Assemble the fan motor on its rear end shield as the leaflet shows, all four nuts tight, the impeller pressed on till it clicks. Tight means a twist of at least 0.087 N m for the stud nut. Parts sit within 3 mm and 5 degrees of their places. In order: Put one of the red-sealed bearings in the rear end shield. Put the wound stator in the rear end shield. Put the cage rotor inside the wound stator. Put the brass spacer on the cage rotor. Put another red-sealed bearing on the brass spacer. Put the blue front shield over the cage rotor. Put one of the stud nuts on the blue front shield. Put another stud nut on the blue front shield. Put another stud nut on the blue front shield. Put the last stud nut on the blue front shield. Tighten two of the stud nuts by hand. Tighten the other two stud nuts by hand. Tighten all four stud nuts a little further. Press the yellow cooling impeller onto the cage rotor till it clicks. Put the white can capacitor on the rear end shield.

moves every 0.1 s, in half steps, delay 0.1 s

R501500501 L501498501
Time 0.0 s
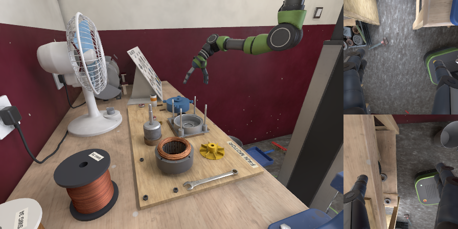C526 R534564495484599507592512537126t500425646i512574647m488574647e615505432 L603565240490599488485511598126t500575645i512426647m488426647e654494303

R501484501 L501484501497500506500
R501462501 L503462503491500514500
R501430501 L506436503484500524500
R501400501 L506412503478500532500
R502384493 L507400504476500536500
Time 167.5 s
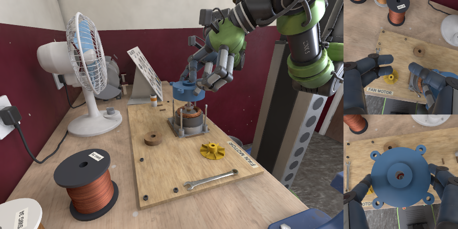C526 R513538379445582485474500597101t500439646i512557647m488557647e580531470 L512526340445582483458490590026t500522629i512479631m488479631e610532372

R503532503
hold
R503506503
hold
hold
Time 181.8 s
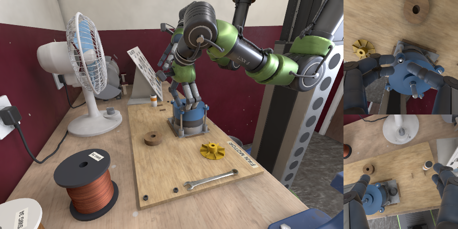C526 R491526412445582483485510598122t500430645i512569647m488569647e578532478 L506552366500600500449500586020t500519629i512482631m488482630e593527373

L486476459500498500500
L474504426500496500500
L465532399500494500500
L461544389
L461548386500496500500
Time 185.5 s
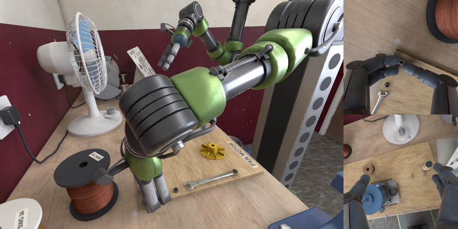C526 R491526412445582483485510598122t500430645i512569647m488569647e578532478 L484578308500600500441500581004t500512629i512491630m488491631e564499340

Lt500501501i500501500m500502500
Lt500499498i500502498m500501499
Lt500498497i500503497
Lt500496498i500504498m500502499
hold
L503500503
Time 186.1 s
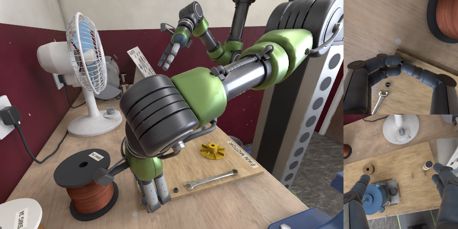C526 R491526412445582483485510598122t500430645i512569647m488569647e578532478 L484578307500600500441500581000t500510628i512491631m488494630e564499340

Lt500497499i500505498m500501499
Lt500496498m500501499
Li500506497m500502499
Lt500495497
Lt500494497i500507496m500502499
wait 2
L508486512i500508496
L518472525
L535458552500502500500
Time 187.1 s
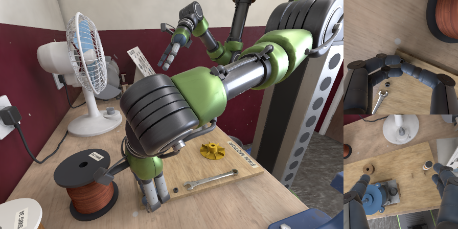C526 R491526412445582483485510598122t500430645i512569647m488569647e578532478 L485577308500600500441500581000t500509628i512491631m488497628e565500341

L553452579
L567450599
L572450608
L573450610
L573452610
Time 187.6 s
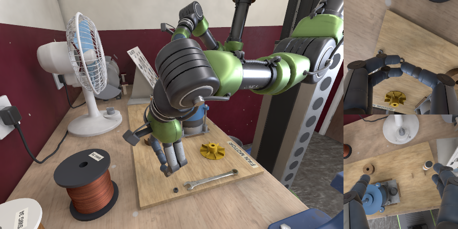C526 R491526412445582483485510598122t500430645i512569647m488569647e578532478 L495568323499600499442500581000t500509628i512491632m488497628e580517354

L572452608501502499500
L572450608
L572450608
L573450610
L572452608501502499500
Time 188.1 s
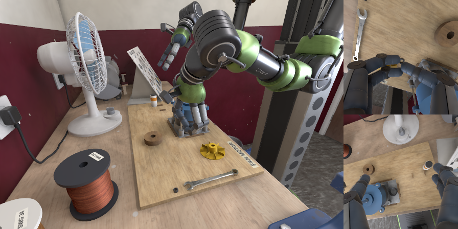C526 R491526412445582483485510598122t500430645i512569647m488569647e578532478 L510557346499600499442500582000t500509628i512491632m488497628e595528368

L569454605
L563460595
L553472582
L541488561
L527504540
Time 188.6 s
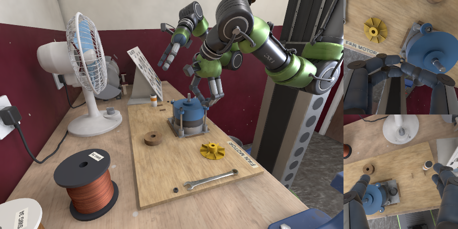C526 R491526412445582483485510598122t500430645i512569647m488569647e578532478 L524548368499600499443500582000t500509628i512491632m488497628e608532376

L516508520
hold
hold
hold
L501500501
L501504501i500509494m500501499
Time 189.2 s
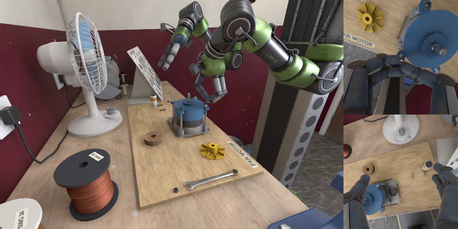C526 R491526412445582483485510598122t500430645i512569647m488569647e578532478 L528549373500600500443500582000t500509628i512491632m488497628e612532378

L500506500
L501508499
L501510499
L501510499500502500500
L500510500
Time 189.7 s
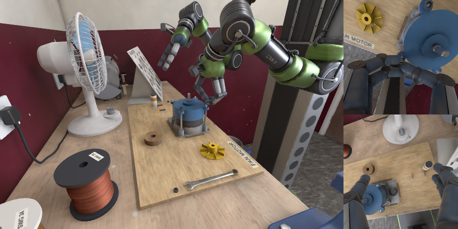C526 R491526412445582483485510598122t500430645i512569647m488569647e578532478 L527551372500600500443500582000t500509628i512491631m488498628e613532378

L501510501
L501510501
L501498501
hold
hold
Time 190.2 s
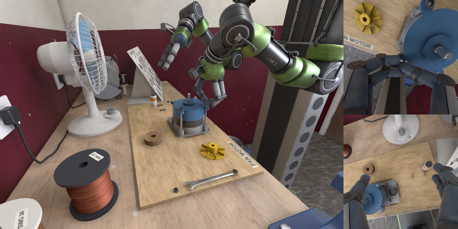C526 R491526412445582483485510598122t500430645i512569647m488569647e578532478 L527552372500600500444500583000t500509628i512491631m488498628e613533378

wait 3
Lt500496498i500508496m500501500
Lt500498499i500503498
Lt500501500i500499500m500499500
Lt500502500i500498500m500498500
Lt500504500i500496500m500496500
Lt500507501i500493500m500490501
Lt500508501i500493500m500487502
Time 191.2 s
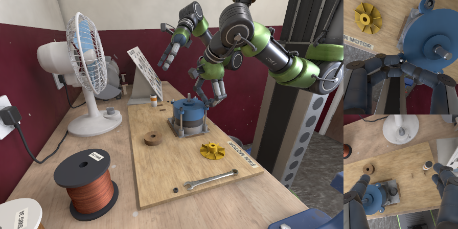C526 R491526412445582483485510598122t500430645i512569647m488569647e578532478 L527552373500600500444500583001t500510628i512489631m488496628e613533378

Lm500489502
hold
Lt500502500m500496501
hold
Li500500499
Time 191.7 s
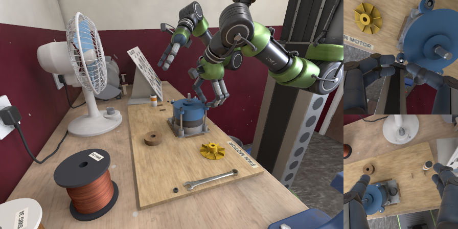C526 R491526412445582483485510598122t500430645i512569647m488569647e578532478 L527552372500600500444500583019t500519629i512482631m488483630e613533378

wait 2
R500494517 L499478496500498500500
R499492534 L495464486500496500500
R499488548 L480476453500492500500
R497488552 L465506420499488499500
R497490547 L453530393499486499500
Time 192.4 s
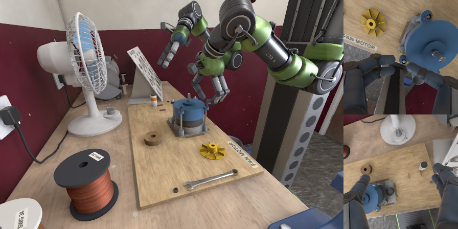C526 R491524418445582483485510598122t500430645i512569647m488569647e578532479 L525548368500600500441500581020t500519629i512482630m488482630e610532377

R498492535 L447544383500486500500
R501494521 L447548380500484500500
L448550381499484501500
L448548381499484501500
L449548383499486501500
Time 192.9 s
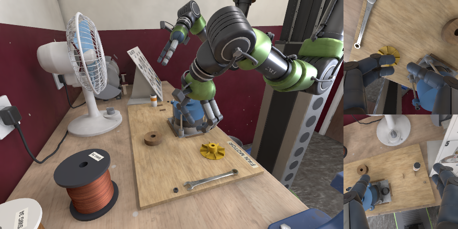C526 R490523424445582483485510598122t500430645i512569647m488569647e579533481 L514558343501600501432500574020t500519629i512482630m488482630e599529369

L449548383499486501500
L449548385499486501500
L453542395499486501500
L461536410497488503500
L471528431497492503500
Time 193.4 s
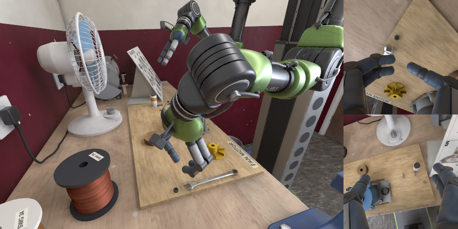C526 R490523424445582483485510598122t500430645i512569647m488569647e579533481 L503569318501600501425500566020t500519629i512482630m488482630e587522356

L479520451497494503500
L488510473
hold
hold
hold
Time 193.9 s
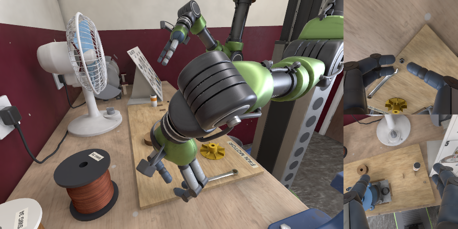C526 R490523424445582483485510598122t500430645i512569647m488569647e579533481 L499572309500600500423500564020t500519629i512482630m488482630e582517350

L501498501
hold
L501504501
L500516503499502499500
L498526504499504499500
L498528504
L500520503
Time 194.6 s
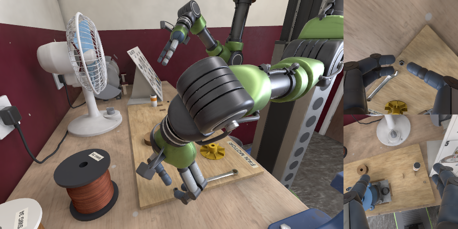C526 R490523424445582483485510598122t500430645i512569647m488569647e579533481 L498575309500600500423501564020t500519629i512482630m488482630e582517350

L501510501
hold
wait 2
L503500503
L504500502501500501500
Lt500496500i500505500m500505500
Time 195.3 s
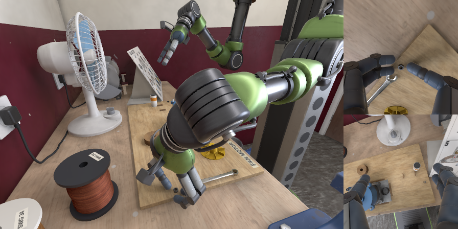C526 R490523424445582483485510598122t500430645i512569647m488569647e579533481 L498577310500600499424501565019t500519629i512482630m488482630e581517350

L504500502
Lt500496500m500505500
Lt500496500i500505500m500505500
Lt500496500i500505500m500505500
Lt500496501m500505500
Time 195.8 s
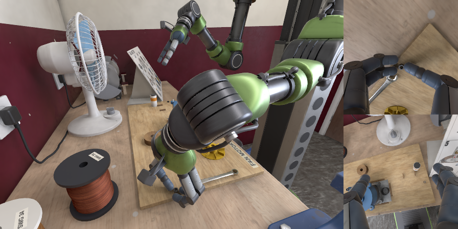C526 R490523424445582483485510598122t500430645i512569647m488569647e579533481 L499578310500600500424500565008t500514629i512488630m488488631e582517350

Lt500496501i500505500m500505500
Lt500496501i500505500m500505500
Lt500501500i500499500m500501500
Lt500498498i500500499m500503498
Li500500499
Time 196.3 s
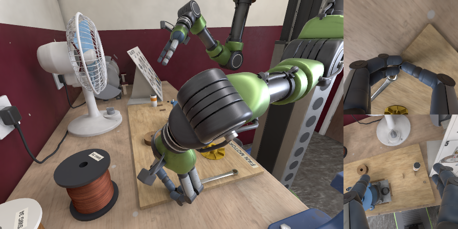C526 R490523424445582483485510598122t500430645i512569647m488569647e579533481 L499577310500600500424500565001t500510629i512493630m488492631e582517350

Lt500496498i500502499m500503498
hold
Li500502499m500504498
Lt500496498i500502499m500505497
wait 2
L505484511t500495497i500502499m500506496
L509468527
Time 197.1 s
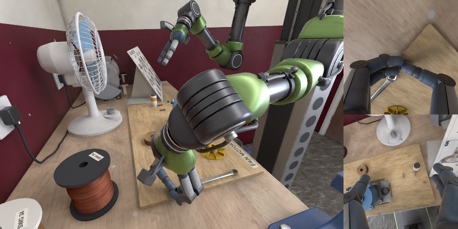C526 R490523424445582483485510598122t500430645i512569647m488569647e579533481 L499577310500600500424500565000t500509628i512496629m488491631e582517350

L514450556
L522442584500498500500t500494497m500508496
L527438604
L529438615
L529436618
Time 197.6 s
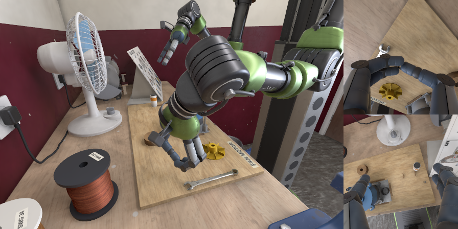C526 R490523424445582483485510598122t500430645i512569647m488569647e579533481 L502567325500600500423500564000t500509628i512497628m488491631e588523358

L529436615
L529436615
L529436615
L531436617
L531436617
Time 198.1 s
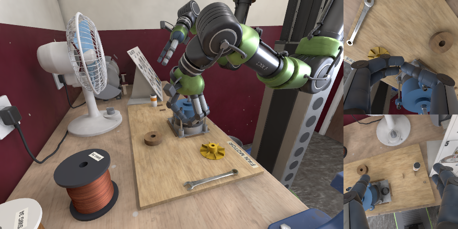C526 R490523424445582483485510598122t500430645i512569647m488569647e579533481 L508553350500600500423500564000t500508628i512497628m488491631e596528369

L531436617
L529436615501498499500
L529438615
L531442614
L529466613
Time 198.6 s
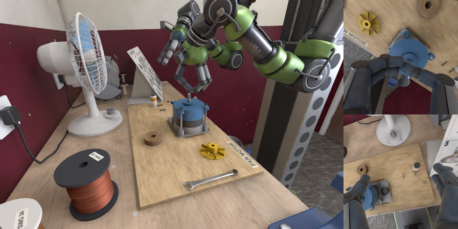C526 R490523424445582483485510598122t500430645i512569647m488569647e579533481 L514540375500600500423500564000t500508628i512497628m488491631e600530376

L528498603
L521536574
L512560541
L507564516
L504552504
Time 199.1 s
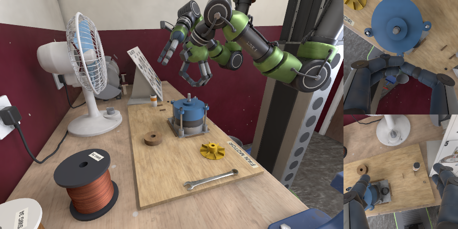C526 R490523424445582483485510598122t500430645i512569647m488569647e579533481 L518543392500600500423500563000t500508628i512497628m488491631e605531381

L503530500
hold
hold
hold
hold
hold
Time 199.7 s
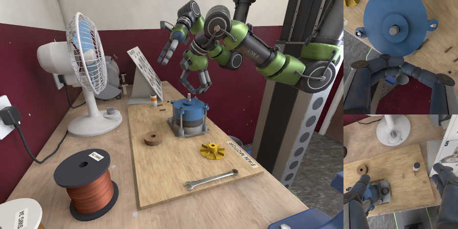C526 R490523424445582483485510598122t500430645i512569647m488569647e579533481 L519549392500600500423500563000t500508628i512497628m488491631e609532381

hold
L501500499i500501500m500509495
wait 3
L503500500
L504504499
L506508497499498501500
L504510496
L503510497
L503510500
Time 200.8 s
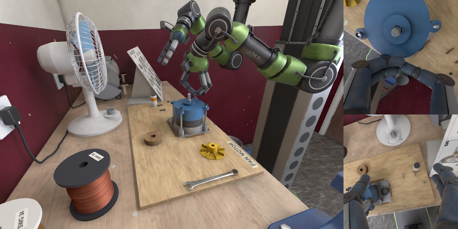C526 R490523424445582483485510598122t500430645i512569647m488569647e579533481 L519550391500600500422500563000t500508628i512497628m488491631e610532381

L501512501
L501512501
L501510501
L503498500
hold
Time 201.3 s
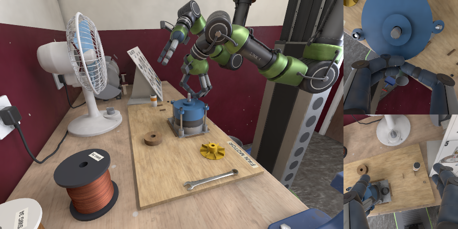C526 R490523424445582483485510598122t500430645i512569647m488569647e579533481 L519552391500600500422500563000t500508628i512497628m488491631e611532381

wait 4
Lt500496498m500507496
Lt500499499m500502499
Lt500501500i500499500m500499500
Lt500502500i500498500m500498500
Lt500504500i500496500m500496500
Lt500509500i500488501m500491500
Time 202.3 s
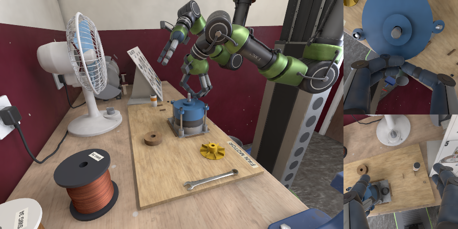C526 R490523424445582483485510598122t500430645i512569647m488569647e579533481 L519552391500600500422500563000t500510629i512496628m488490631e611532381

Lt500508501i500487502
hold
Li500494501
hold
Lt500501500
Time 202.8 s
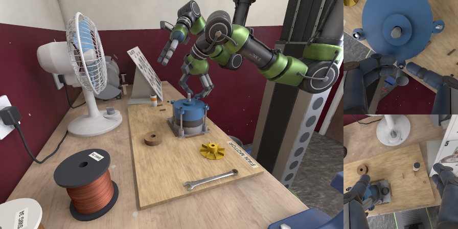C526 R490523424445582483485510598122t500430645i512569647m488569647e579533481 L519552391500600500422500563019t500518629i512483630m488482631e611532381

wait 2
R504518507499512493500t500508500i500492500m500491500 L503480500500502503500
R504538516498524486500t500512500i500489500m500488500 L502460496498504504500
R505554523495534480500t500512500i500489500m500488500 L499448476495508510500
R505560526494538479500t500511500i500490500m500489500 L496450452493512515500
R506564527494540476500t500511500i500489500m500488500 L495456428488518522500
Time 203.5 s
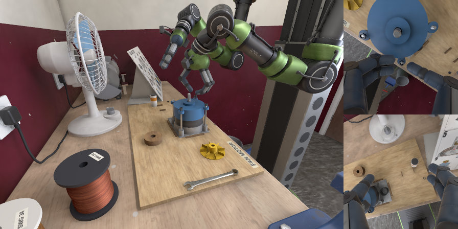C526 R490528426449585488497512599101t500441646i512559647m488558647e581533482 L519547390497600499424499564020t500519630i512482630m488482631e610532381

R505564526494540476500t500511500i500489500m500488500 L492460413485520528500
R505564526494540476500t500511496i500489498m500488495 L494462404482522531500
R505562526495542477500t500511491i500489492m500488489 L493460399482522531500
R505564526495542477500t500513485i500488487m500487484 L492460395482524531500
R506564527495540477500t500512487i500488486m500489488 L492460395482524531500
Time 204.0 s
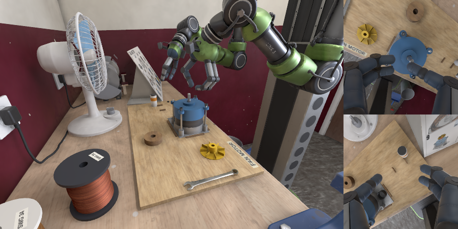C526 R491543432463593497529515595067t500457642i512542645m488540642e586533484 L516538371477597491435492576020t500519630i512482630m488482631e612532379

R505564528494540476500t500511492i500489491m500490494 L492460395482524531500
R505564528494540476500t500511496i500490495m500490498 L491462398484522529500
R504564527494540476500t500510499i500490499m500489500 L491466409484520526500
R504564527495540477500t500505500i500494500m500495500 L492470422487516524500
R502564528495540477500t500505500i500495500m500495500 L496476440490512518500
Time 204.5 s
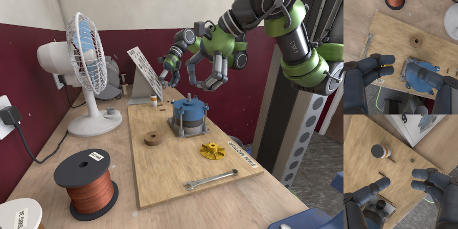C526 R493557438481598501558510580032t500475629i512525631m488523631e587533485 L514529349454588485451489587020t500519629i512482630m488482631e611532374

R505562528495540477500t500501500i500499500m500499500 L498482458493510513500
R504556524495536480500t500503499i500497499m500497499 L499490476
R504544521496530484500t500502500i500497500m500498500 L500494489497502503500
R502528514497518489500t500503499i500497499m500498499
Rt500506497i500496498m500496498
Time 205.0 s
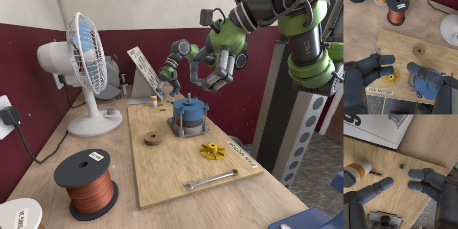C526 R493570443498600500580502561023t500479629i512520631m488519630e587533485 L512526340445582484459489590020t500519630i512482630m488482631e609532371

Rt500501499i500498499m500499499
Rt500499501i500500501m500501501
hold
hold
R501512501
R500524503500500503500
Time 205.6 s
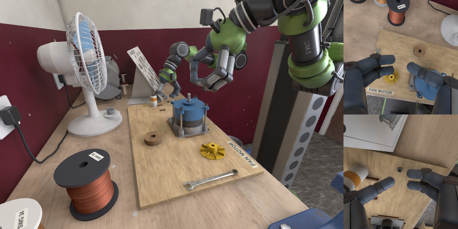C526 R493572444500600500582500558020t500481629i512518631m488518631e587533485 L512526340445582484458490590020t500519630i512482630m488482631e609532371

R500530503
R501526504
R501516501
hold
hold
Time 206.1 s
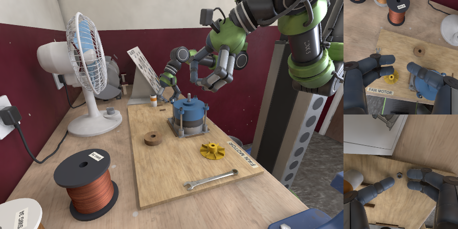C526 R493577444499600500582501558020t500481629i512519631m488518631e588533485 L512526340445582484458490590020t500519630i512482630m488482631e609532371

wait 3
R501498501500500497500t500504500i500495499m500496500
Rt500505500m500495500
Ri500495500m500495500
R501500501t500505500i500495500m500495500
Rt500505500i500495500m500495500
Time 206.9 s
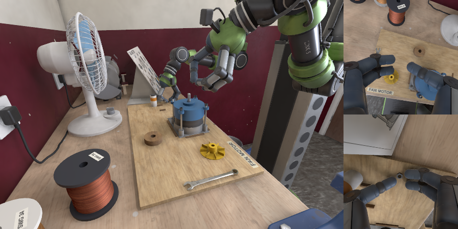C526 R493577444500600500582500558012t500485629i512514630m488514631e587533485 L512526340445582484458490590020t500519630i512482630m488482631e609532371

Rt500505500i500495500m500495500
Rt500505500i500495500m500495500
Rt500505500i500495500m500495500
Rt500500499i500499499m500499499
R501500501t500502498i500497497m500499498
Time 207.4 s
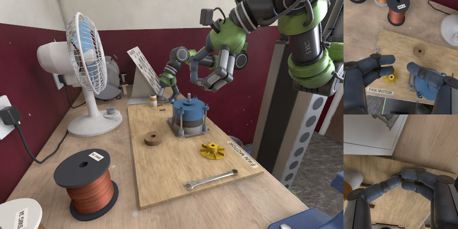C526 R493577444500600500582500558000t500491629i512510632m488507631e587533485 L513526340445582484458490590020t500519629i512482630m488482631e609532371

Rt500505496i500495496m500497497
Rt500506496i500494496
hold
Rt500505497i500494497
Rt500502499i500496498m500501501
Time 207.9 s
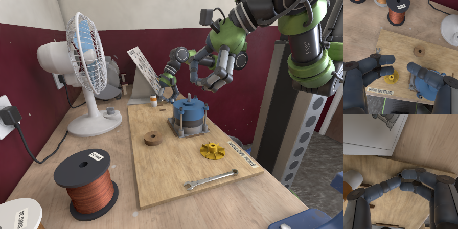C526 R493577444501600500582500558000t500492628i512510631m488504628e587533485 L512526340445582484458490590020t500519630i512482630m488482631e609532371

Rm500502501
hold
hold
R503480500500498500500
R503460494500494500500
